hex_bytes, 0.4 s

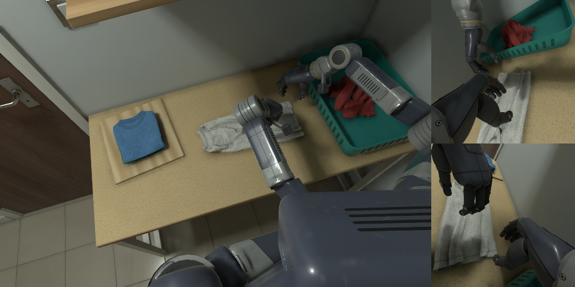R 206 786 596, -1 100 0, -92 -1 39, 43, tips 15 17 124, 21 76 125, 4 76 126, -13 76 122, -28 79 109. L 118 786 471, -1 100 -1, -61 -1 -80, 43, tips 15 -18 124, 21 -77 126, 4 -76 125, -13 -77 122, -27 -79 109. Base. Camera 1687, -8 88 46, 100 9 0

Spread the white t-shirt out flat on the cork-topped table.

7D084C8937E780E6CA89A80080080080080C8007FF80C8007FF80E8008008008009FB5EF88A7DE7FF9358897FE80E8008008008008007F4800800800800800800800800800800
